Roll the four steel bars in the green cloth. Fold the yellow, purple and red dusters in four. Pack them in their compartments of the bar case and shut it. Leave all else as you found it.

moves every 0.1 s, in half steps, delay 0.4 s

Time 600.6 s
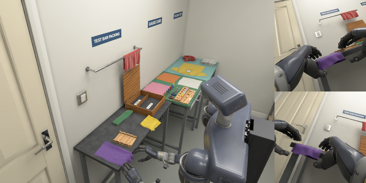C529 R505755487410544498457413525059t515510625i521584626m504584626r488584622l472587610e627733451 L491756462456544578543587475059t515490624i521416626m503416625r487415622l472414609e568733356

R490500499502500503500l500503499 L497500511503500501500t500503500l500497499
R489498502t500495500i500505500m500505500r500505500l500504498 L493502511t500504500i500496500m500496500r500496500l500495498
R470498516t500495500i500505500r500505500l500504498 L473498521501500502500t500505500i500495500m500495500r500495500l500495498
R452498528 L453498527
R458500527l500501500 L458500527
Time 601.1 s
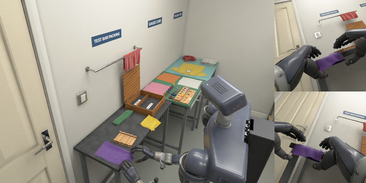C529 R500755487409542499459412524072t515504625i521590626m504590626r488591622l472592608e625734455 L489756466456542579541588476071t515496624i521410626m504410625r487409622l473409609e567735361

R474500515l500499501 L474500515
R490496506l500499500 L487496505
R495494503l500501500 L494494501500500500500
hold
L498498501
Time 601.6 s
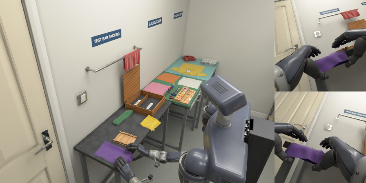C529 R491755492409542499459412523082t515498625i521595626m504595626r487596622l472596607e618737468 L480757472456541580541588477082t515502624i521405626m504405625r487404622l473404606e566737375

hold
R502498499 L502500499
hold
hold
R502494499 L502496499
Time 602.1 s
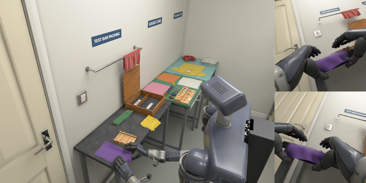C529 R490755493409542499459412523082t515498625i521595626m504595626r487596622l472597606e618737470 L479756473456541580541588477082t515502624i521405626m504405625r487404622l473404606e566737377

R502490499t500502500i500497500m500498500r500498500l500499501 L502492499t500498500i500502500m500503500r500503500l500501500
R505490497i500499500m500500499r500495500l500495502 L507488496t500495501i500501500m500501500r500505500l500504502
R510490494t500508501i500496501m500498500r500495500 L512488493t500497500i500501500m500503500r500502500l499499500
R512490493t500503500i500497500m500497500l500498501 L514490492t500497500i500503500m500503500r500502500l500502501
R512492493m500495500r500497500l500499500 L514490492m500505500r500504500l500503501
R512492493t500500499m500495500 L514490492t500497500i500503500m500504500
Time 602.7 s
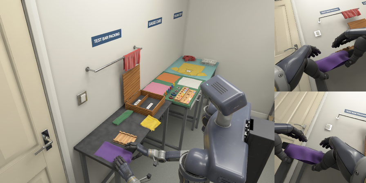C529 R490753493409542499459412523081t515498625i521595626m504594626r487595622l472597606e618737469 L479756472456541580541588477081t515501624i521405626m504405625r487405622l473404606e566737377

R514492492t500501500i500497500m500495500r500496500l500497501e510498489 L515490494t500497500i500503500m500505500r500505500l500504501
R512490493t500503500i500496500 L513488495t500497500i500503500m500504500l500504501
R509490492t500503500m500495500r500495500l500496500 L512488493t500497500i500503500m500505500r500505500l500505501
R510490497i500497500 L510486494t500497500i500503500
R509488495t500506500i500496500m500495500r500495500l500497499 L509486495t500497500i500503500m500505500r500505500l500505500
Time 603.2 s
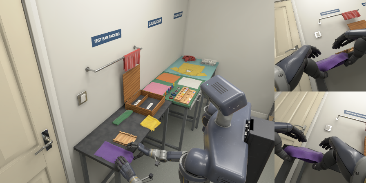C529 R492751491409542499459412523072t515503625i521590626m504589625r488589622l473590609e620736464 L482753470456541580541588477072t515497625i521409626m504411625r487411622l473408608e566736371

R507488496t500503500l500498500 L507486496t500496500i500503500
R503488498t500506500i500496500m500495500r500495500l500496500 L505486497i500507500m500505500r500505500l500504500
R502488499t500503500i500496500 L503486498t500496500i500503500r500503500
R502488499t500503500i500496500m500495500r500495500l500495500 L503486498t500496500i500504500m500505500r500505500l500504500
R500488500t500504500i500495500 L502484499t500496500i500505500r500503500
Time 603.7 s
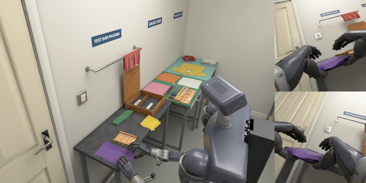C529 R495749490409542499459412523061t515507625i521585626m504582626r488583622l473585609e622736462 L485750469456541580541588477062t515492625i521414626m504417626r487417622l473415609e566736366

R500488500i500495500 L500486500t500496500
R502494499t499504500 Lt500496500i500504500
R502500499t500502500m500498500r500497500l500496500 L502500499m500502500r500505500l500506500
R502502499t500508499i500496499m500496499r500493500l500493500 Lt500491499i500505499m500504499r500507500l500507500
Rt500502500i501500500m500501500r500501500l500501500 Lt500499500i500501500m500499500r500499500l500499500
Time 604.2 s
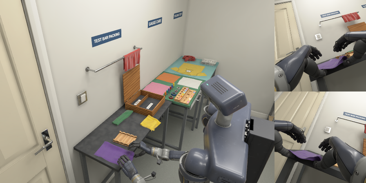C529 R495746489409542499459412523048t516514625i521578626m504575626r488576622l473578609e623735461 L485746469456541580541588477048t515486625i521422626m504425626r487424622l473421609e566735364

hold
Ri500502500 Lt500503500i500498500
Rt500499500
hold
R503498501
